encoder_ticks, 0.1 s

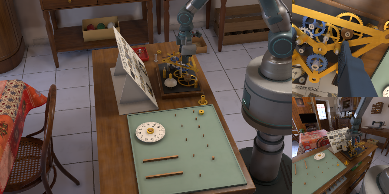R joints 12 21 122 0 37 -19, 464 -96 153, 0 0 -100, -12 99 0, 73. Torso joints 165. Base. Camera 555 1607 1242, 5 -79 -61, -100 -3 -5
2189,2287,3431,2047,2473,1830,73,165,0,0,2048

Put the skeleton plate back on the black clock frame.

2188,2308,3438,2042,2442,1835,64,165,0,0,2048
